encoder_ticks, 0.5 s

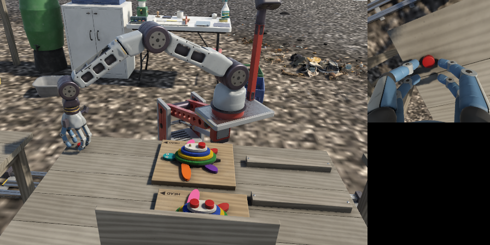R joints 93 56 65 0 58 -134, 262 -720 26, 0 -1 -100, 75 66 -1, 37, tips 19 -27 147, 18 27 147, -18 27 146, -18 -27 147. Torso joints 355. Camera 1434 -826 752, -77 40 -49, 45 89 2
3106,2689,2784,2045,2712,523,37,19,-27,147,18,27,147,-18,27,146,-18,-27,147,355

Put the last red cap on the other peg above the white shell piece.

3106,2701,2778,2045,2711,523,21,19,-18,147,18,18,147,-18,18,146,-18,-18,147,355
